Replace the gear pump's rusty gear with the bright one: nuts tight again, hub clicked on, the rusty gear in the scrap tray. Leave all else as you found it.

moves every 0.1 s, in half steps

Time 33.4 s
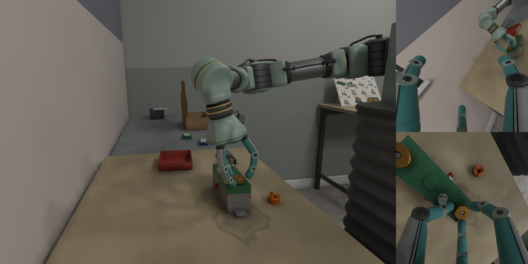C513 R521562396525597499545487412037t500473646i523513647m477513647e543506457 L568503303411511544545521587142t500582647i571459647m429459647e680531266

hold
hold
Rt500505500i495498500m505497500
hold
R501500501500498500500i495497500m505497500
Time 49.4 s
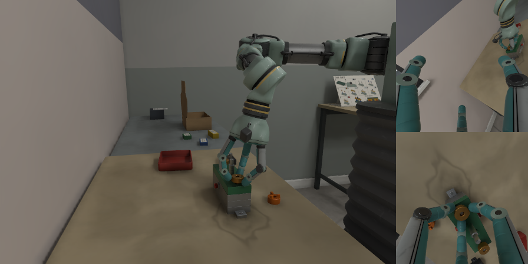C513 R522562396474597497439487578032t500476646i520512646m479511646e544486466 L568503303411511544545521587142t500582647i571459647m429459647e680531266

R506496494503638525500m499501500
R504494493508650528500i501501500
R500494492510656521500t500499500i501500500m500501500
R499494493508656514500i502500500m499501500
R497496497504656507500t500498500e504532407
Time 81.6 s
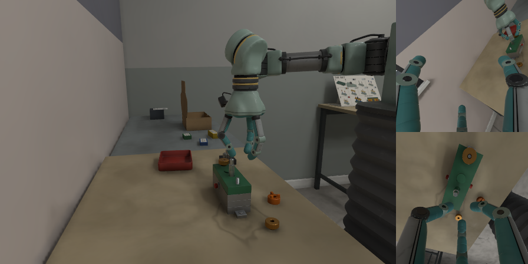C513 R525548405500600499600500496037t500473646i523513646m477513646e545496473 L568503303411511544545521587142t500582647i571459647m429459647e680531266

R452506620501592499500
R457514607501584501500
R468532585501566501500
R478554558501546501500
R488566534500526500500
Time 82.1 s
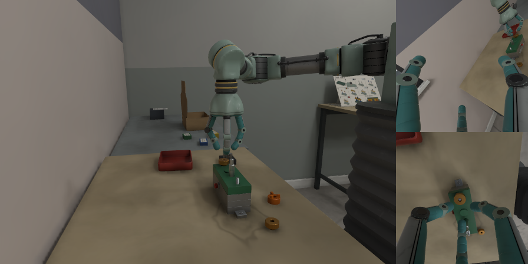C513 R517553425500600500583500444037t500473646i523513646m477513646e550501487 L568503303411511544545521587142t500582647i571459647m429459647e680531266

R494564517
R499546507
hold
R503510503
hold
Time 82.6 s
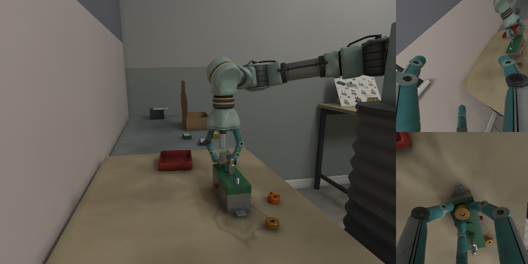C513 R516562427500600500580500440037t500473646i523513646m477513646e551506488 L568503303411511544545521587142t500582647i571459647m429459647e680531266

hold
hold
Rt500504500i497499500m503499500
Ri496498500m504498500
Rt500504500
Rt500504500i497498500m503498500
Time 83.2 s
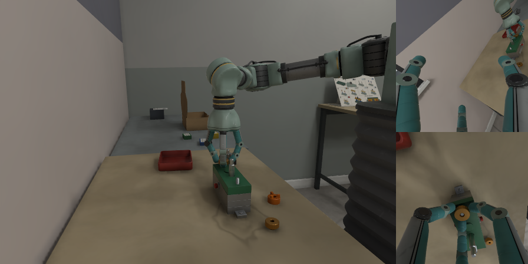C513 R516562427500600500580500440030t500477646i520512646m480512646e551507488 L568503303411511544545521587142t500582647i571459647m429459647e680531266

Rt500504500i497498500m504498500
Rt500504500i497498500m501499500
Rt500501500i499500500
Rt500510496i488493494m513493494
Rt500519490i477487485m524486485
Ri478487486
Rm522487486
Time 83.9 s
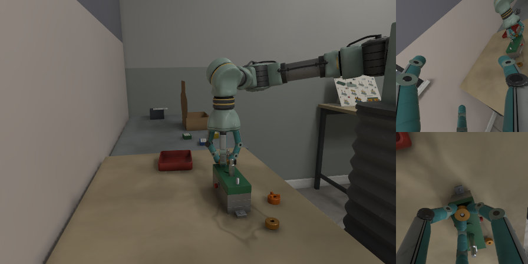C513 R516562427500600500580500440023t500481646i517510645m483510646e551507488 L568503303411511544545521587142t500582647i571459647m429459647e680531266

R503496500500492500500m522487487
R501496501500482500500
R501496501500466500500
R501496501500450500500
R501496501500418500500
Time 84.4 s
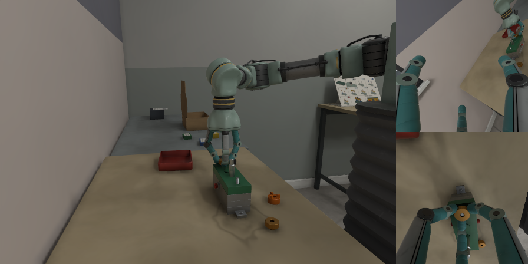C513 R516562427500600500590500457023t500481646i517510645m482510646e551505488 L568503303411511544545521587142t500582647i571459647m429459647e680531266

R501496501500388500500
R503496500500364500500
R504496501499354501500
R504496501499350501500
R503496503500350500500t500518490i478486486m524487485
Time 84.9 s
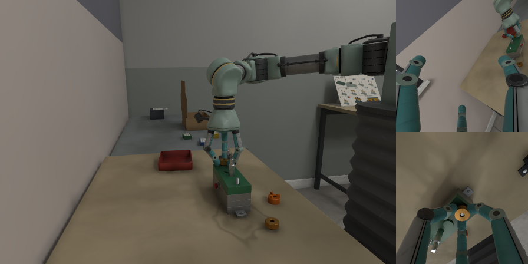C513 R516562427500600500589500546023t500481646i517510645m482510646e550499489 L568503303411511544545521587142t500582647i571459647m429459647e680531266

R503496503500350500500t500521489i475485484m527486483
R503496503500350500500t500523487i472483481m529484480
R503496503500350500500t500524486i471483479m530483479
R503494503500348500500
R503496503500348500500
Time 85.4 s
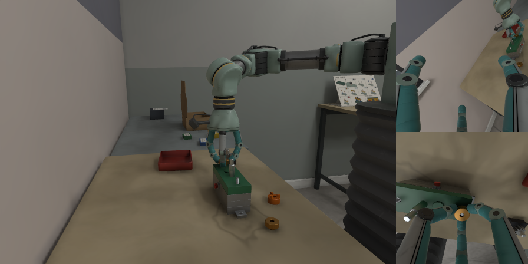C513 R516562427500600500505500600022t500481646i516510645m482509646e550493488 L568503303411511544545521587142t500582647i571459647m429459647e680531266

R503496503500348500500
R503494503500350500500e499482496
R503496503500350500500
R501496504500350500500
R501494504500350500500
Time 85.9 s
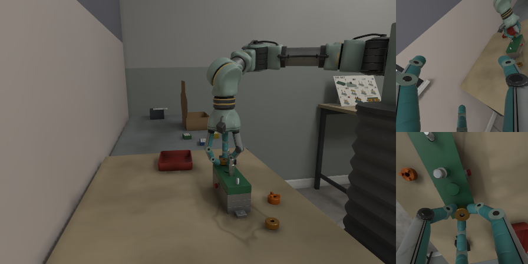C513 R516562427500600500417500555022t500481646i516510645m483509646e550489488 L568503303411511544545521587142t500582647i571459647m429459647e680531266

R501494504500350500500
R501494504500356500500
R501496504500396500500
R500496503500440500500
hold
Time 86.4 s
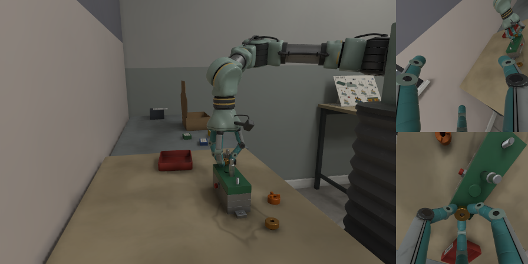C513 R516562427500600500402500483022t500481646i516510645m483510646e550485487 L568503303411511544545521587142t500582647i571459647m429459647e680531266

hold
Ri472482480m531484479
hold
Rt500513494i485490491m517491491
R500496503500502500500t500501500i499500500m500499500
